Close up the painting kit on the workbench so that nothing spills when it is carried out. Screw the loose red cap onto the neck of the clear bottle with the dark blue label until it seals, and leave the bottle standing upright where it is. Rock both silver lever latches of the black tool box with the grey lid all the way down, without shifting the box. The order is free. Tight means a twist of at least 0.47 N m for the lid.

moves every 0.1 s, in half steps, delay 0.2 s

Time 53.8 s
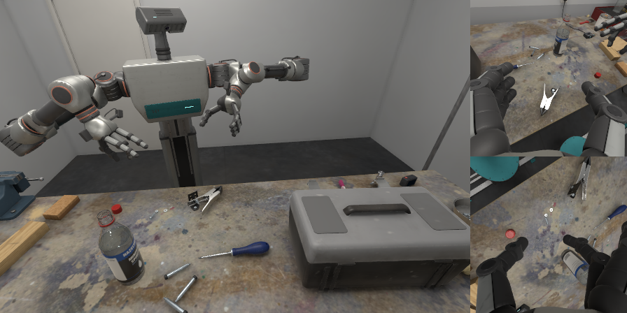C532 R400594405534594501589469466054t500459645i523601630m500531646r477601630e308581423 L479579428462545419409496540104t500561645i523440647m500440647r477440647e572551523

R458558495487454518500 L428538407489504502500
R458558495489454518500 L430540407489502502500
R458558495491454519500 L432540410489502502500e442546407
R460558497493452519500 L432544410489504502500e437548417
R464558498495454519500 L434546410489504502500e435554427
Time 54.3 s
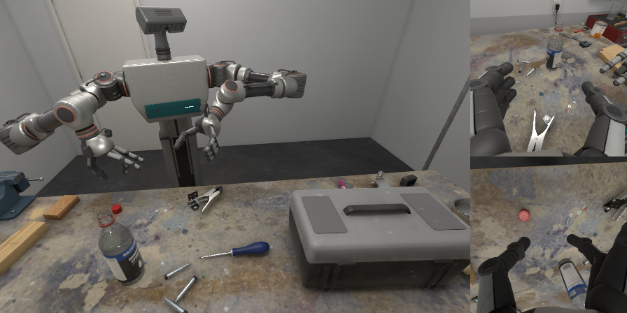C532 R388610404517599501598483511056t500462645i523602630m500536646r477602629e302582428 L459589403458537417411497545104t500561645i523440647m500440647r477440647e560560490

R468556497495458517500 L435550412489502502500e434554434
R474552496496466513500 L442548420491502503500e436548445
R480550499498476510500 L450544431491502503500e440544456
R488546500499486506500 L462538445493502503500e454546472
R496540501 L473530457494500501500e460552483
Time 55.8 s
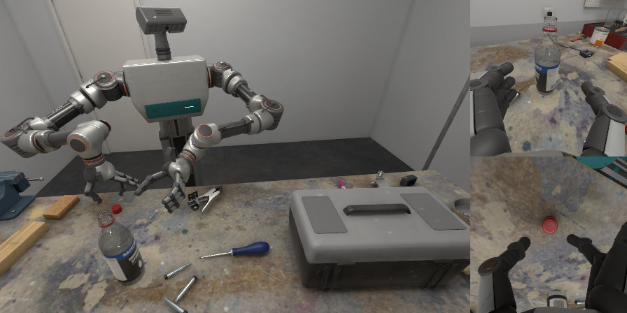C532 R378633403500600500586500551054t500463645i523602630m500535646r477602629e299588433 L434609370453526416413500549101t500560645i523441647m500441647r477441647e532584466

R500532502t500509499i500499500m500489498r500499501 L465554431i500503500m500503500r500503500e422552483
R502530502t500498501i500504496m500506502r500501500 L466546436t500498500e423528477
R502526502 L467534440t500498501i500502500m500502500r500502500e428504472
R500524502i500502498 L470528446t500499500i500501500m500501500r500501500e432494473
R498522500t500498500m500503500 L473520453500500500500t500497500i500502500m500502500r500502500e439484474
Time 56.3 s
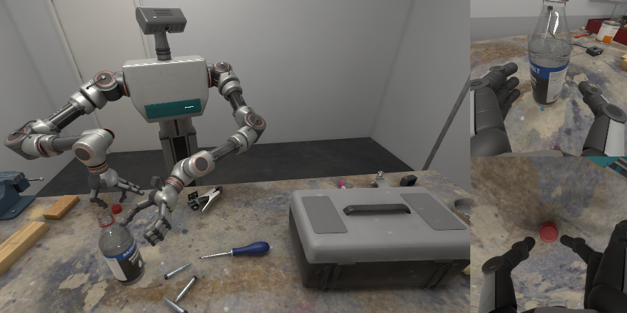C532 R378641404500600500586500551040t500469645i523598633m500527646r477602629e299591435 L425623352453526416413500549092t500556645i523447647m500447647r477447647e513596461

R500520500 L478514460t500499500i500499500m500499500r500499500
R500516500i500505495 L483510467
R500512500 L488506476t500501500i500499500m500499500r500499500
L496502487
L501500496
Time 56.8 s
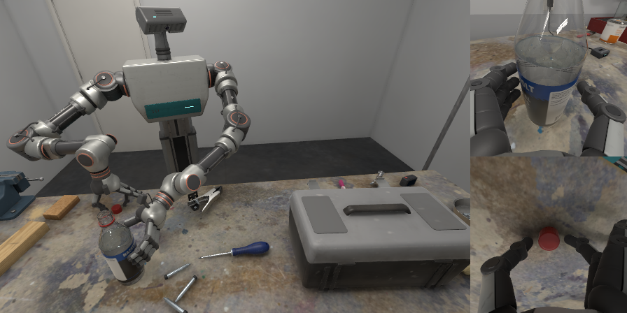C532 R378647404500600500586500551047t500467645i523597634m500532647r477603629e299593436 L419628341453526416413500549090t500554645i523447647m500447647r477447647e497591454

hold
L500500500
hold
R500502500
R500504500t500503500m500497500 Lt500497500i500503500m500503500r500503500
Rt500505500m500495500 Lt500495500i500505500m500505500r500505500
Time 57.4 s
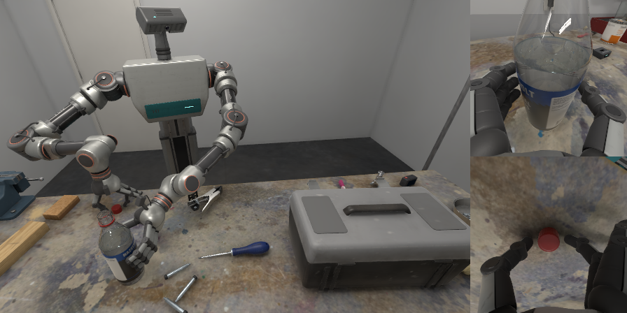C532 R378647404500600500586500551047t500467645i523598634m500532647r477603629e299594436 L418628340453526416413500549090t500555645i523447647m500447647r477447647e494589453

hold
Rt500505500m500495500 Li500505500m500505500r500505500
Rt500505500m500495500 Lt500498500i500505500m500505500r500505500
Rt500505500m500495500 Lt500498500i500505500m500505500r500505500
Rt500505500m500495500 Lt500497500i500505500m500505500r500505500
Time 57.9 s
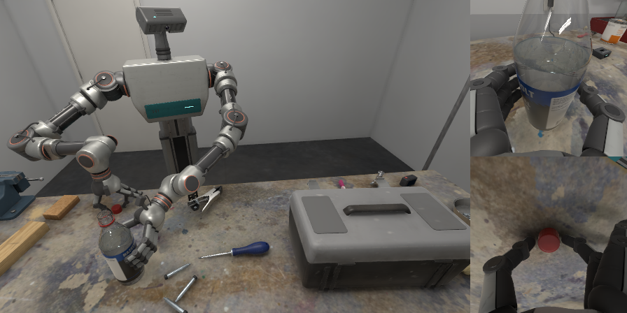C532 R378648404500600500586500551038t500471645i523598634m500527646r477603629e299594436 L418628340453526416413500549081t500551645i523452647m500452647r477452647e494589453

Rt500502500m500499500 Lt500496500i500505500m500505500r500505500
Rt500503499i500504496m500495498r500499501 Lt500496500i500505500m500501500r500501500
Rt500507498i500502499m500489497r500495504 Lt500496500i500505500m500499500r500499500
Rt500509497i500498502m500484495r500494505 Lt500496500i500505500
Rt500509497i500495504m500486495r500494505 Li500500499
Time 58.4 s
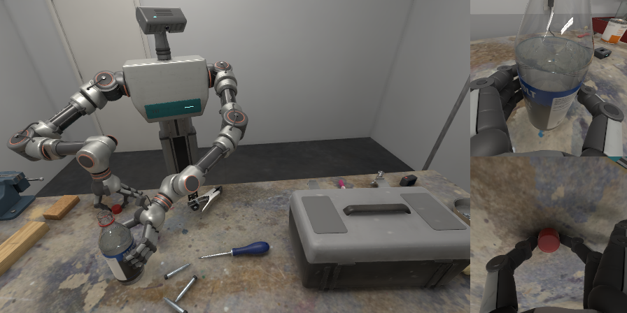C532 R378648404500600500586500551032t500474645i523598634m500524647r477603629e299594436 L418628340453526416413500549073t500547645i523459647m500457647r477457647e494589453

Rt500510497i500493505m500485495r500494505 Lt500499500i500501500m500501500r500501500
Ri500494504r500494505 Lt500496500i500503500m500503500r500503500
Ri500496503m500486496r500493505 Lt500492500i500506500m500505500r500505500
Ri500495503r500493505 Lt500491499i500507500m500506500r500506500
Ri500494503r500496503 Lt500490499i500508500m500506500r500507500
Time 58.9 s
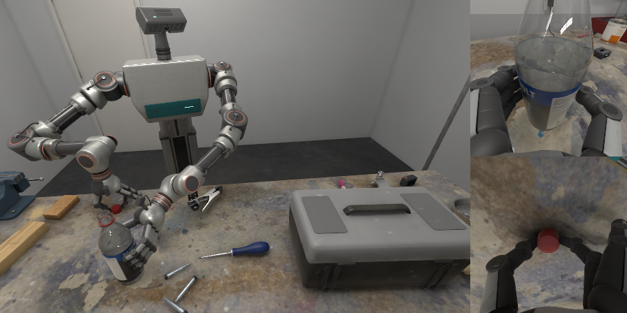C532 R378648404500600500586500551029t500475645i523591638m500522646r477595636e299594436 L418628340453526416413500549072t500545645i523459647m500456647r477456647e494589453

Ri500497502r500496502 Lm500506500
Ri500496502r500498501 Lt500491499i500508499m500506499r500507499
Ri500495502r500499500 Lt500491499
Ri500497501r500497502
R500496500500498500500i500497501r500496502
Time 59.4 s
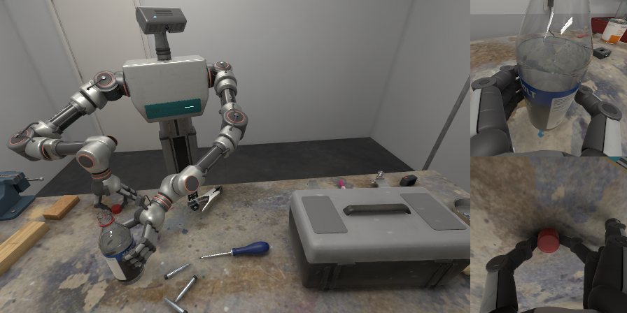C532 R378648404500600500586500551029t500475645i523585642m500522646r477587641e299594436 L418628340453526416413500549066t500543645i523461647m500459647r477459647e494589453

R505470493500488500500i500496502
R511440484500476500500
R514414476500468500500r500498501
R517400472500462500500r500497501
R519394473500458500500e523444459
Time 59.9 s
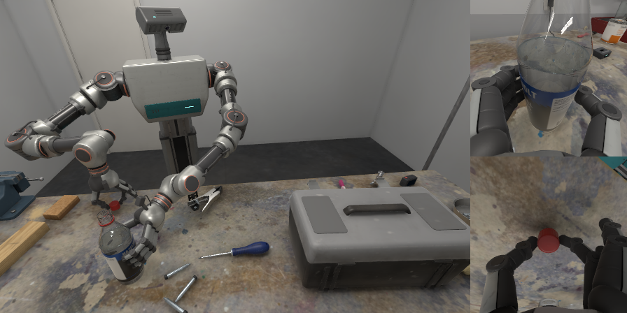C532 R380639402500600500579500561029t500475645i523579645m500522646r477583643e300591434 L418628340453526416413500549065t500542645i523462646m500460646r477459646e494589453

R519394471500456500500e521420457
R519394469500456500500r500497501e519406460
R522394467502458500500e524400463
R525398461502458500500e530402468
R528400454500458500500e535410471
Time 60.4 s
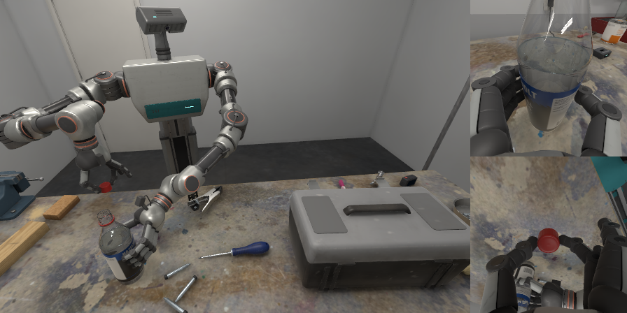C532 R385610393500600500549500587029t500475645i523578645m500522646r477579645e305574423 L418628340453526416413500549065t500542645i523462646m500460646r477460646e494589453

R533406447500458500500e542414477
R538414439500458500500e552416478
R544428428500458500500e567432476
R550446419498458500500e575446478
R557470412498458500500e587462478
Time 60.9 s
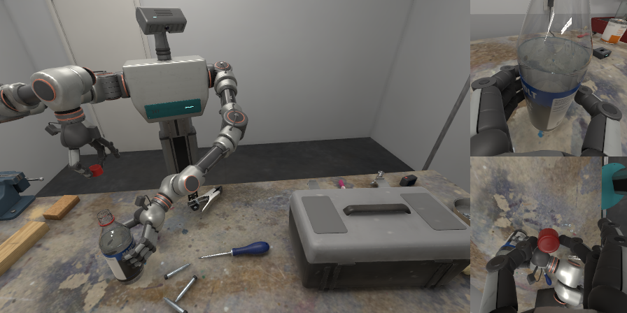C532 R393585379500600501510499599029t500475645i523578645m500522646r477578645e317549415 L418628340453526416413500549065t500542645i523462646m500460646r477459646e494589453

R560488408498458500500e597484477
R558502408498458500500e605498479
R555510410498460500500e608504485
R549512421496466499500e607502489
R543510434496472499500e597502500
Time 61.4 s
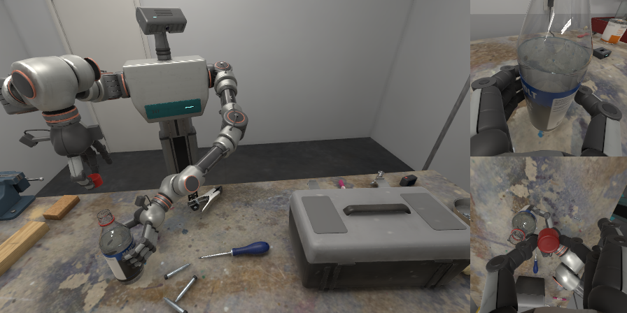C532 R408578355500600501471498596029t500475645i523578645m500522646r477578645e342540409 L418628340453526416413500549065t500542645i523462646m500460646r477460646e494589453

R533514449496484499500e583506503
R523520461e566508505
R511516480
R503508492
hold
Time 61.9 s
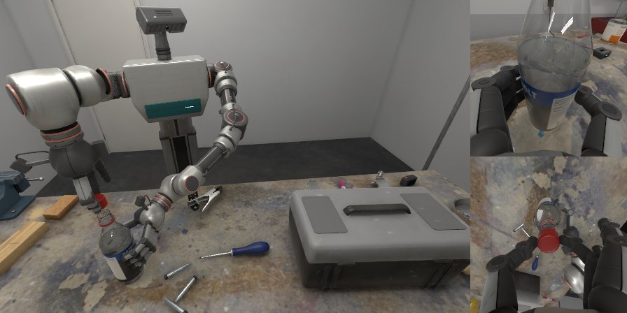C532 R417581340500600501455500589029t500475645i523578645m500522646r477577645e368540408 L418628340453526416413500549065t500542645i523462646m500460646r477460646e494589453

hold
hold
hold
R500504502t500516495i500502499m500476491r500503499 Lt500484498i500509499m500507500r500508500
R497506504t500524490m500465483 Lt500475495i500514498m500512499r500513499
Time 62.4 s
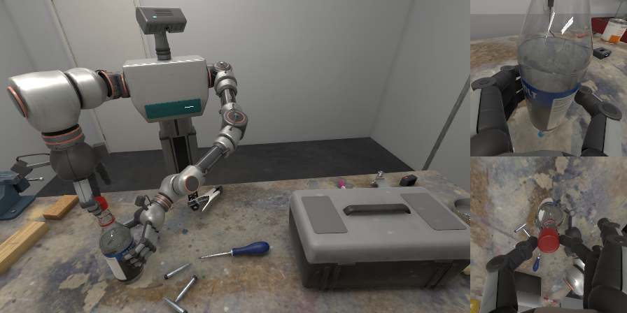C532 R417582339500600500455500589029t500475645i523578645m500522646r477577645e369540409 L418628340453526416413500549065t500542645i523462646m500460646r477460646e494589453

R497510504t500525490i500501499m500464482r500501500 Lt500474495m500513499
R497510504t500525489m500464482 Lt500472494i500517497m500515498r500516498
R499510504i500499500r500498501
R500510502t500525490 Li500517497
R500512500
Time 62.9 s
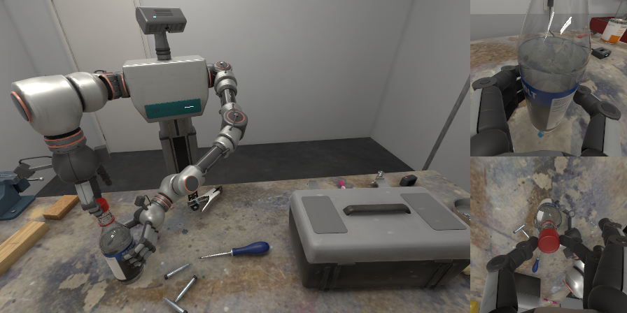C532 R417584340500600500455500590027t500476644i523579644m500522646r477579645e367542408 L418628340453526416413500549061t500540645i523464646m500461646r477461647e494589453

R500510500
R500510500
R500510500
R500512502
R500512502
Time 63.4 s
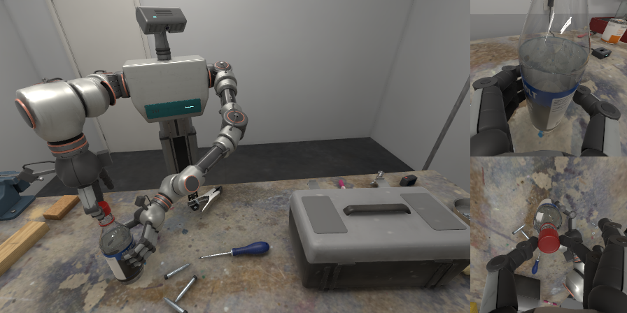C532 R417587340500600500455500590027t500477644i523578644m500522646r477579645e365543408 L418628340453526416413500549060t500539645i523464646m500462646r477462647e494589453

R500510500
R498510500
R500510500
R500508500
R500506500
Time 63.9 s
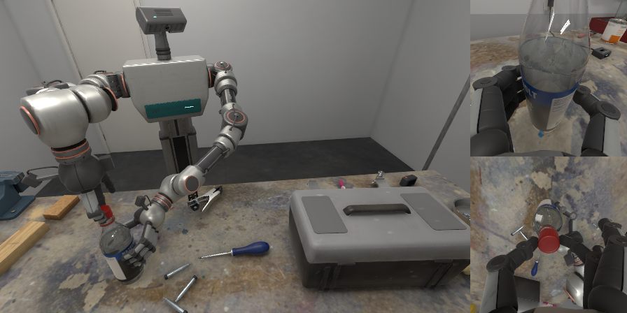C532 R417590340500600500455500590027t500477644i523578644m500522646r477578645e364545407 L418628340453526416413500549060t500539645i523464646m500462646r477462647e494589453

R500506500
R500506500
R500508500
R500510500
R500500500
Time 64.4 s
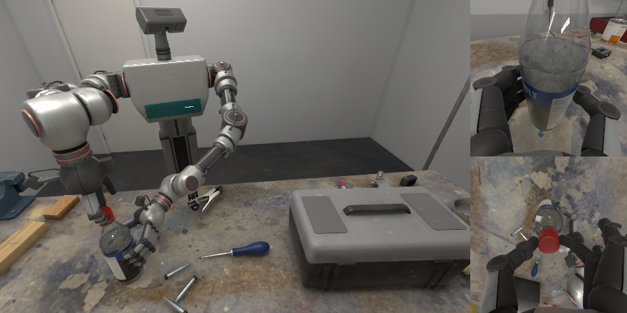C532 R417591340500600500455500590027t500477644i523578644m500522646r477578645e364546407 L418628340453526416413500549060t500539645i523465646m500462646r477462647e494589453

hold
hold
hold
hold
hold
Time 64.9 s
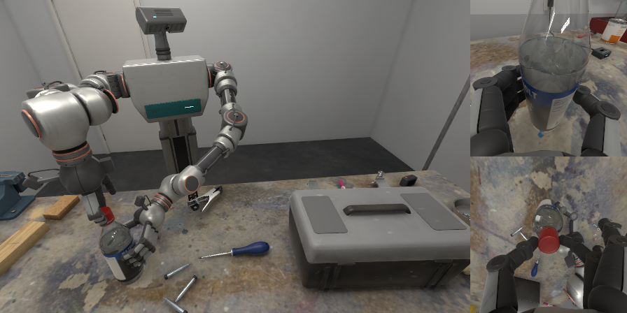C532 R417591340500600500455500590027t500477644i523578644m500522646r477578645e364546407 L418628340453526416413500549060t500539645i523465646m500462646r477462647e494589453

R500502500500512500500i500499501m500463481r500499500
R498504500500540500500
R500504500500568500500
R500504500500590500500
R500506500500604500500
